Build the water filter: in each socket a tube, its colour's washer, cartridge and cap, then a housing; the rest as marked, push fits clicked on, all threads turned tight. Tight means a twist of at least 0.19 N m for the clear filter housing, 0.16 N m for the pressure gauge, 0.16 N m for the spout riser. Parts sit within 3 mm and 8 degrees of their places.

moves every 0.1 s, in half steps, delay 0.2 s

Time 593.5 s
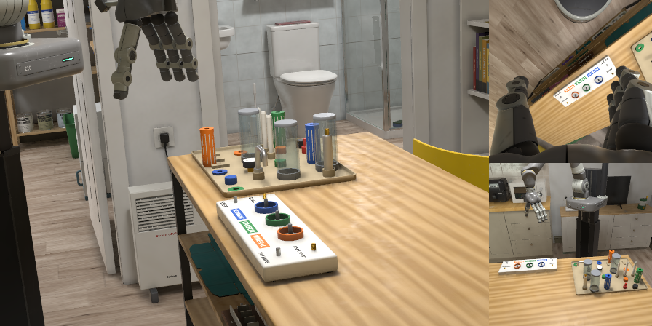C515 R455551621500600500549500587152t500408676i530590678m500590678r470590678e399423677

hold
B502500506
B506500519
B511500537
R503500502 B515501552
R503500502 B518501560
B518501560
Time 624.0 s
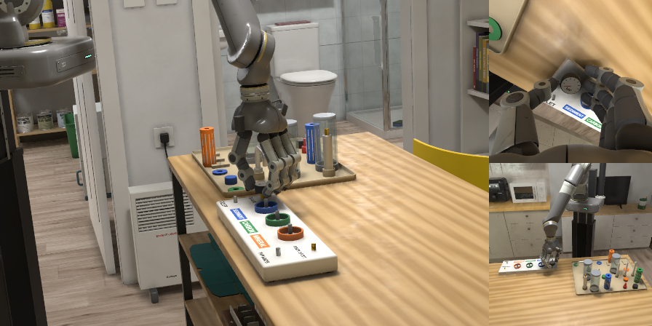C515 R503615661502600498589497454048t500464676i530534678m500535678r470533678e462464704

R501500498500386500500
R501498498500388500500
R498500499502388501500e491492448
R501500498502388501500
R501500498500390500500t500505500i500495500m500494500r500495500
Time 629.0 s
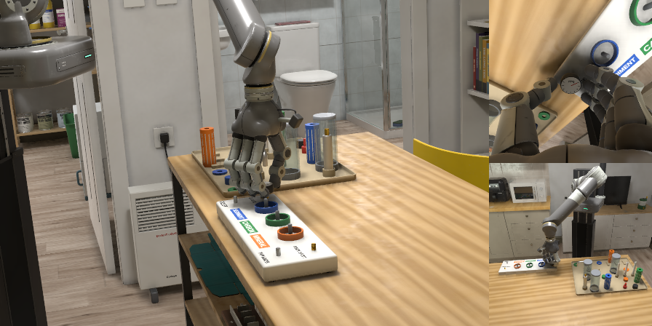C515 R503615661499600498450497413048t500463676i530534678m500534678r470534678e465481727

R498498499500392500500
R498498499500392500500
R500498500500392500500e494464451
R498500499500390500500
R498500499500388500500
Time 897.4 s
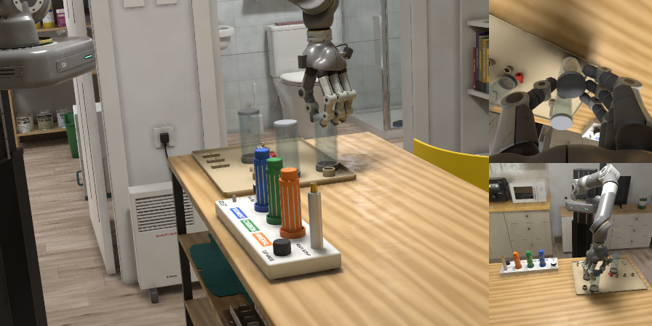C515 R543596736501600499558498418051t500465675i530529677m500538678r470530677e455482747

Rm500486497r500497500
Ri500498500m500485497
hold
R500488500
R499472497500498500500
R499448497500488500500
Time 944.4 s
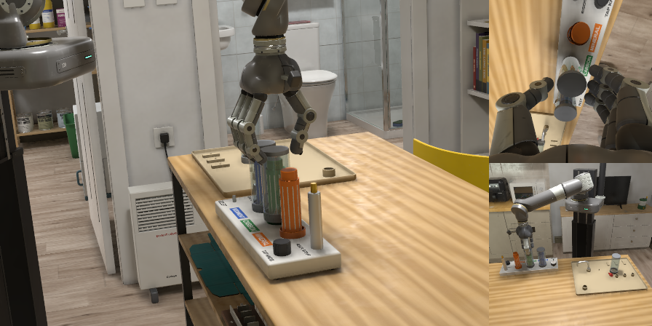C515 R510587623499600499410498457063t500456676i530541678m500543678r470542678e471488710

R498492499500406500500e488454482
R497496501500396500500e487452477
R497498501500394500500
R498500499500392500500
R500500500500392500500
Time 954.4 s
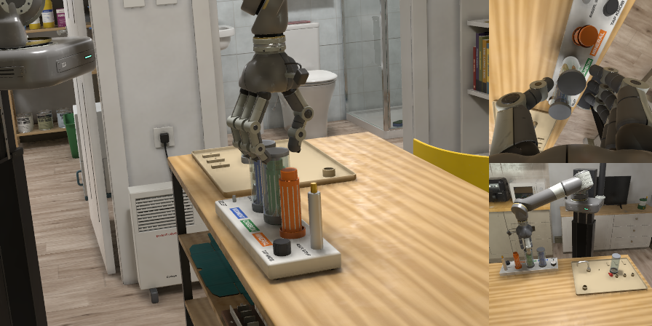C515 R509586623499600499424498436064t500456675i530542678m500543679r470541678e470483709

R498500499500394500500e486456474
R498500499500392500500
R497500501500392500500
R500498500500392500500
R498498499500392500500e481462464
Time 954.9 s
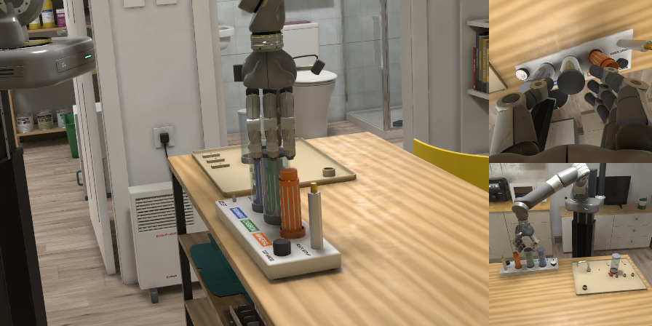C515 R509585623501600499513498401064t500456676i530542678m500543679r470542678e465470700

R500498500500392500500
R500500500500394500500
R500498500500394500500
R498498499500392500500e480476461
R498500499500394500500
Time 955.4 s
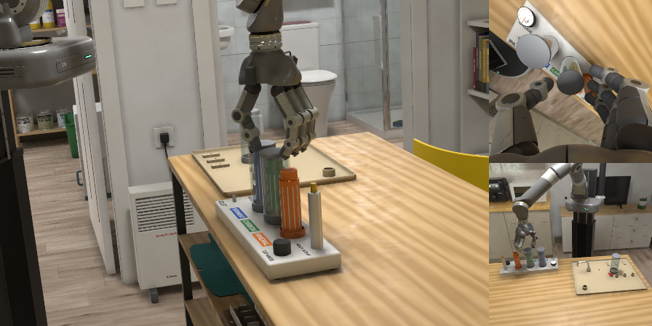C515 R509585623502600500592498461064t500456676i530542678m500543679r470542678e459460689

R501506498500402500500
R501510498500414500500t500504500i500496500m500495499r500496500
R500512500500434500500t500512500i500488500m500487499r500488500
R500512500500456500500i500488500m500488500
R500508500500480500500t500499500i500488500m500488500r500488500
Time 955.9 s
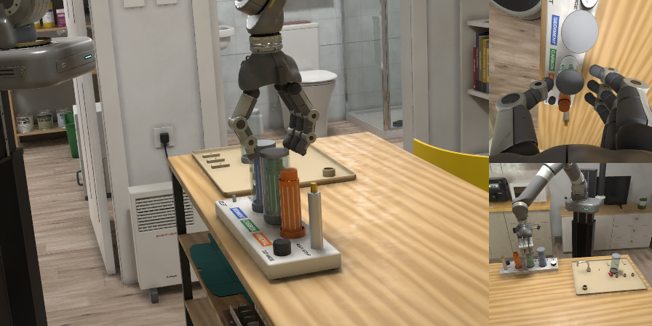C515 R509587623501600501586498550059t500458676i530540678m500540678r470540678e455456678

R500506500500498500500t500502500i500501500m500499500r500501500
R500506500500516500500t500509498i500500499m500496498r500501499
R497504501500536500500t500516496i500498498m500495498r500499499e511508519
R497502501500560500500t500516496m500492498r500496499
R499502504500580500500t500515497i500496499m500489498r500495499
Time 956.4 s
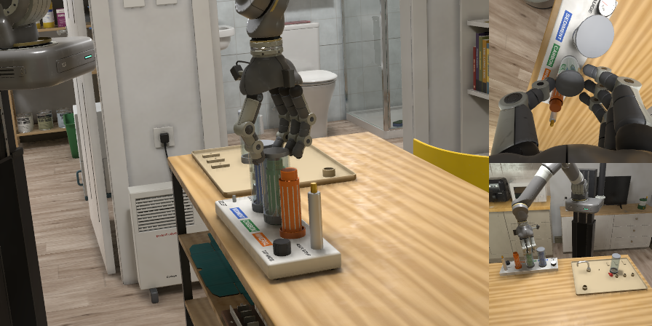C515 R509588623501600501583498556052t500462676i530530678m500536678r470531677e456456679

R501502506500596500500i500497500m500487498
R502502504500606500500t500513497e523526546
R502502504500610500500
R504502505500610500500m500486498
R505502503500610500500e524538547
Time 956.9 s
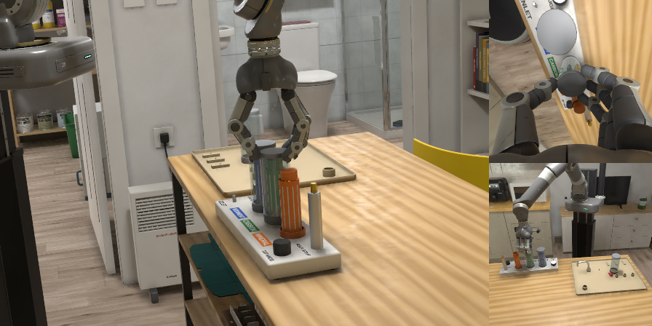C515 R508588623502600500597498475051t500465675i530526677m500538678r470526676e461462689

R505502503500612500500
R505502503500612500500
R504502501501610498500e522548539
R504502501501610498500t500513497i500497499m500484497r500498500
R504502501500610500500
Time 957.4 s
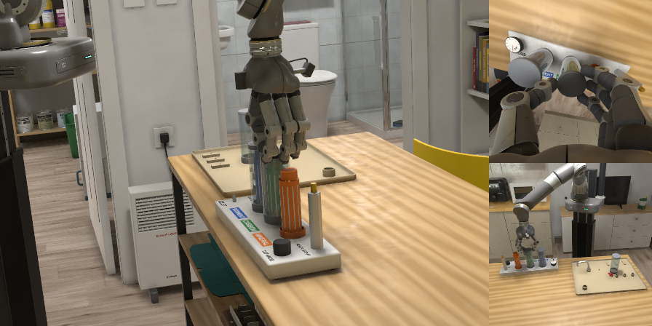C515 R509588624501600498527498404051t500465675i530526677m500539678r470526676e466472701

R503502499500610500500
R504502498500610500500e517556525
R503502499500602500500
R501502498501588498500t500510498i500499500m500487498
R501502498501568498500t500503499m500496499r500499500
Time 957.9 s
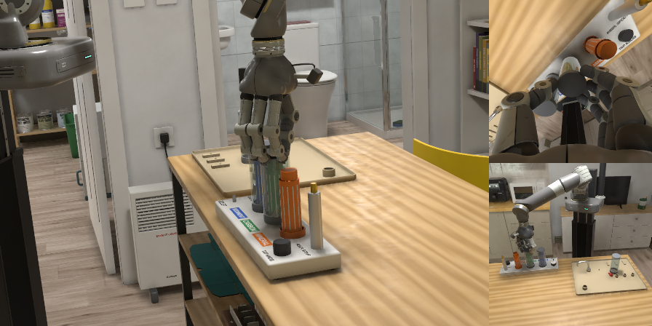C515 R509588624499600498432498427050t500465675i530525676m500539678r470525676e471485709

R501502498500546500500t500499500i500501500m500501500r500501500
R500502500500524500500t500498500i500502500m500502500r500503500e504518505
Rt500497500i500504500m500503500r500504500
Rt500496500i500505500m500504500r500505500
Rt500491500i500513501m500507500r500513501
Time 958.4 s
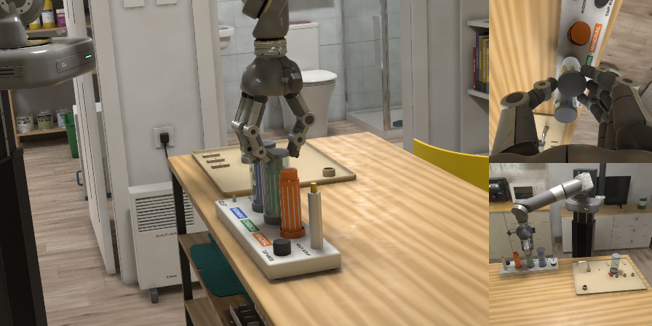C515 R510588623498600499406498465055t500463675i530527677m500541678r470526676e472491711

Rt500494500i500512501m500503500r500513501
Ri500509501m500499500r500510501
R500498500500498500500i500505501m500496500
R500494500500484500500
R500490500500466500500
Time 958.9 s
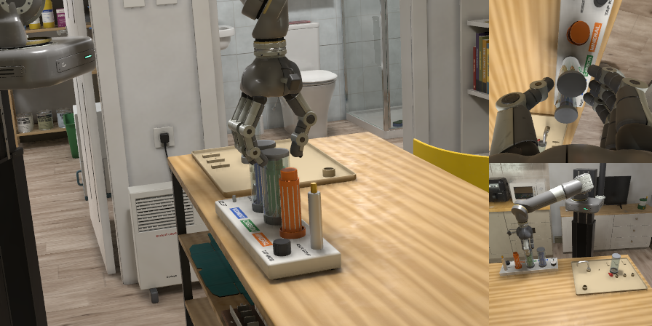C515 R510588623498600499406498465065t500456675i530540678m500545678r470540678e472491710

R500486500500444500500
R498486499500422500500
R497492501500406500500e488454482
R497498501500396500500e487456480
R500500500500392500500
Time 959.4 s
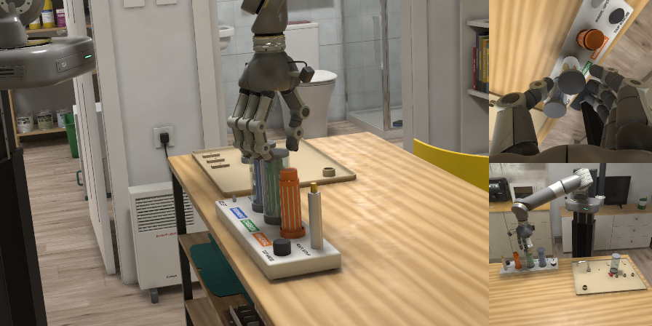C515 R509586623499600498436498423063t500456675i530542678m500542678r470541678e469480707

R500498500500392500500
R498498499500392500500
R497500501500392500500e481460466
R500500500500394500500
R500500500500394500500
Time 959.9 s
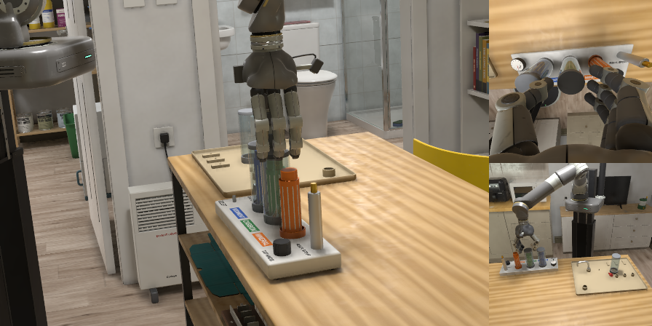C515 R509586623501600499534498406063t500456675i530542678m500542678r470541678e464467698

R498498499500392500500
R498498499500392500500e480472461
R501498498500392500500
R501500498499394502500
R499504497500402500500
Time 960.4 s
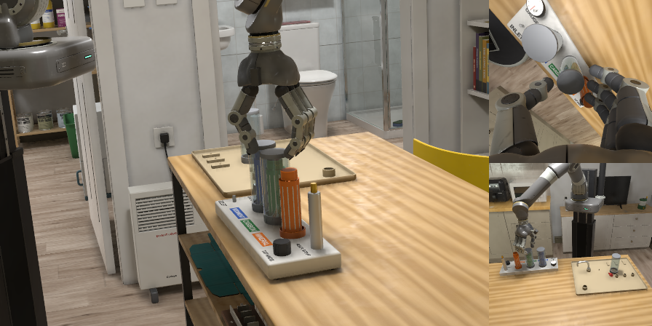C515 R509585623502600500598498481063t500456675i530542678m500542678r470541678e459459686

R498512499500414500500t500504501i500496500m500495500r500496501
R500514500500436500500t500511501i500488500m500488500r500488501e495500478
R502512501500456500500t500512500i500488500m500488500r500488500
R499508502500478500500t500508500i500487500m500487500r500487500
R499504502500496500500t500504499i500500499m500497499r500499499
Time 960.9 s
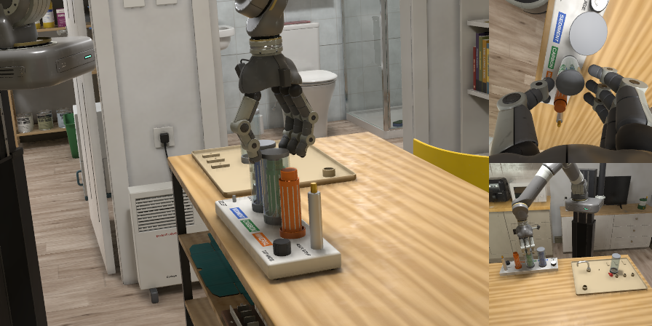C515 R509588623501600501582499557052t500461676i530535678m500536679r470534679e456456678

R499506502500516500500t500511497i500499499m500493498r500499499
R499506502500534500500t500518495i500497498m500489497r500497498
R499504502502556501500t500519495i500495498m500487497r500495498
R501504503502576501500t500519495i500494499m500485497r500494499
R502504504500592500500m500483496e520518542
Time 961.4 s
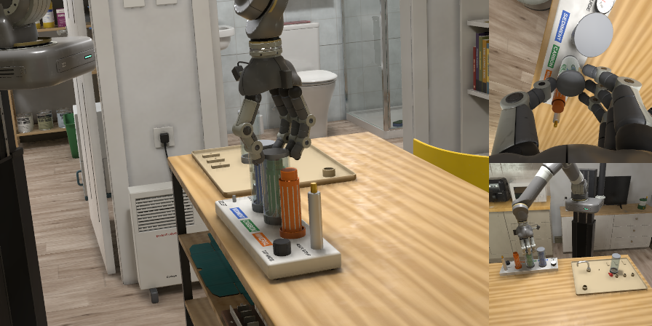C515 R509588623501600501588498548050t500464676i530527677m500537679r470527677e456457680

R502504504500600500500m500482496
R502504504500604500500t500518495i500497499r500498499
R502504504500604500500e523532549
R504502505500604500500
R505502503500606500500
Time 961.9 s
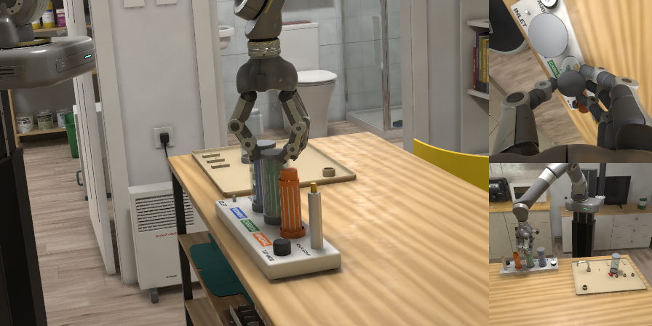C515 R508588623502600500593498462050t500465675i530524676m500538679r470523676e462463691

R505504503500606500500
R506502502500604500500e521544540
R504502501500604500500
R504502501500604500500
R504502501500606500500e518550531
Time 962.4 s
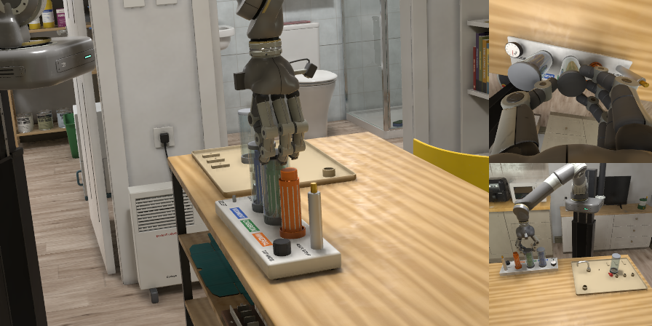C515 R509588624501600498521498402050t500465675i530524676m500538679r470523676e467473702

R503502499501606498500
R501502498501598498500i500501500m500480496r500495499
R501502498500588500500e513548520
R500502500500572500500
R500502500500558500500
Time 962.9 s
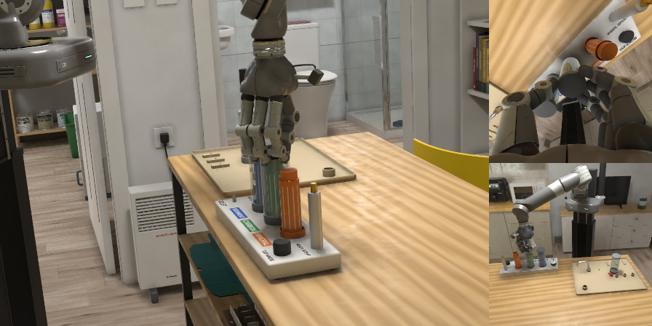C515 R510589624499600499435499424050t500466675i530523676m500539679r470525676e471485708

R499500502500546500500
R500500500500538500500
R498500499501530498500
R498500499501522498500
R497500501500514500500
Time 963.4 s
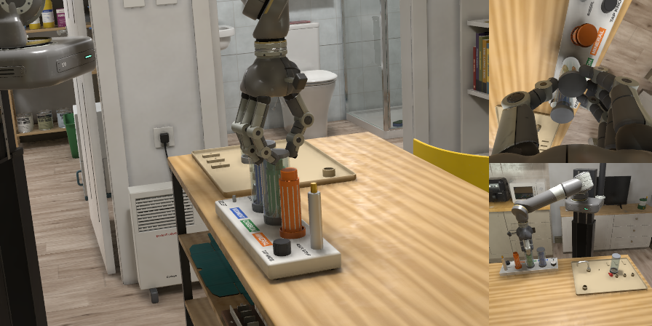C515 R510589623498600499409498458050t500466675i530522675m500539679r470525677e472489710

hold
hold
Rt500512497m500484497r500496499
Rt500504499m500495499r500499500
Rt500499500m500501500r500501500
Rt500498500i500502500m500502500r500503500
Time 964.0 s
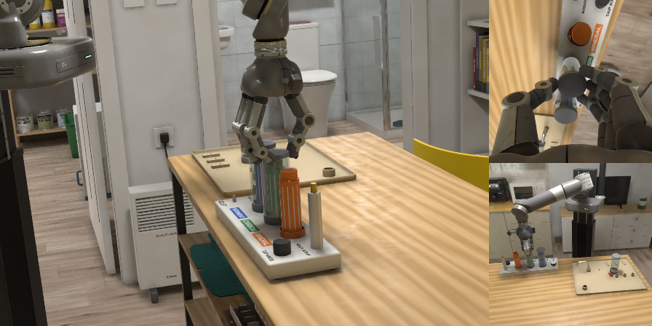C515 R510589623499600499407498463050t500465675i530523676m500539679r470524677e472490710

Rt500497500i500503500m500503500r500504500
Rt500497500i500505500m500504500r500505500
Rt500491500i500516501m500507499r500514501
Ri500515502m500503499r500513501
Rt500495500m500499499r500510501
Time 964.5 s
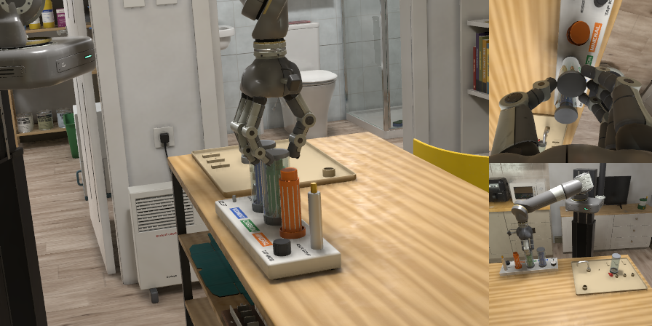C515 R509589623499600499406498465061t500460675i530530676m500544679r470532677e472490710

Ri500505501m500497500
Rm500497500
Rr500501500
hold
R498500499r500501500
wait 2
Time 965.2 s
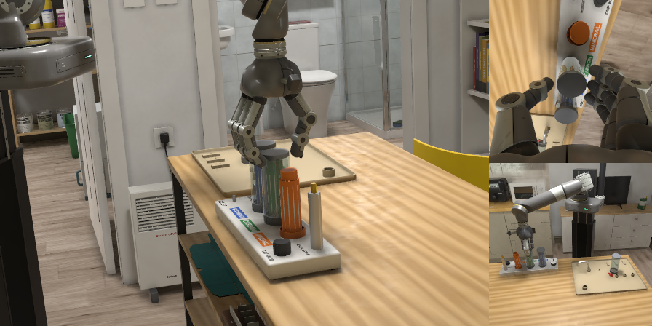C515 R510589623499600499406498465064t500456675i530541678m500542678r470541678e472490710

hold
R501480503
R500462507500498500500t500496500i500504500m500503500r500504500
R498460532500496500500
R494466563500492500500e480474559
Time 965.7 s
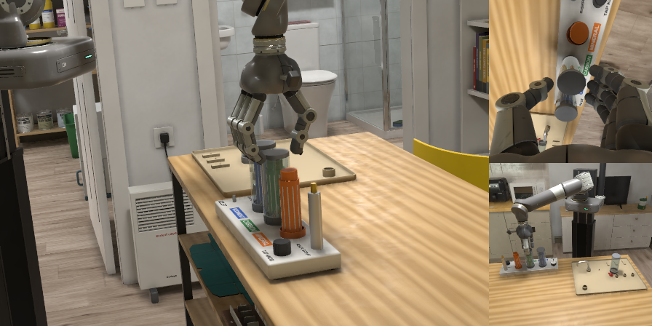C515 R509585624499600499406498465065t500455675i530542678m500543678r470543678e471487711

R493476594500486500500e472472580
R491486612500482500500e464474591
R489494619502480501500
R489500622501478503500
R489504622501476503500
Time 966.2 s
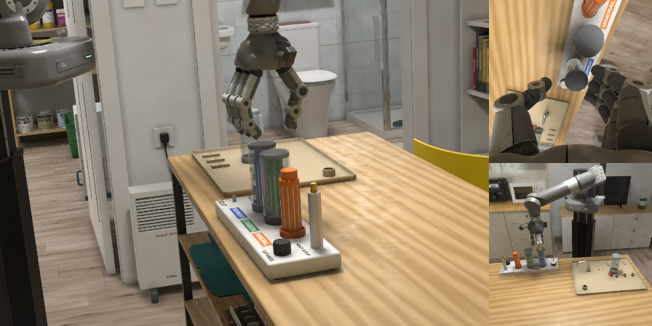C515 R507579649500600499412499452070t500452675i530545678m500545678r470545678e462480733

R490504620502474501500e445486581
R490504620502472501500
R490506620500472500500
R490506620500472500500
R490506620502472501500
